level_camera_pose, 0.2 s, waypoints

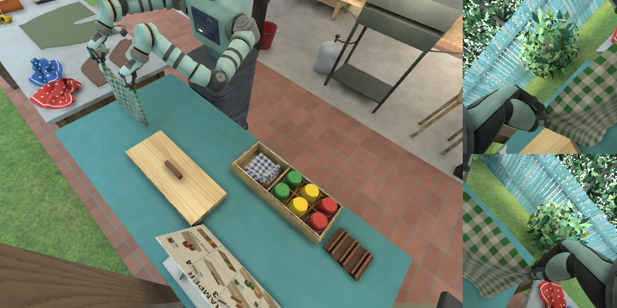R -514 589 839, -7 99 -7, -68 -10 -73, 0, tips 12 36 105, 18 41 105, 3 39 105. L -354 590 693, -6 100 -7, 67 10 73, 0, tips 13 -35 104, 19 -45 105, 3 -40 104. Base. Camera 1646, 6 83 55, 100 -7 0
R371647460493599493432490427000t500500500i500500500m500500500 L412647423494600493567510573000t500500500i500500500m500500500 B500500500

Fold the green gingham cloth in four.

Rt502515495i498491497m501496498 Lt501490496i499507497m500502499
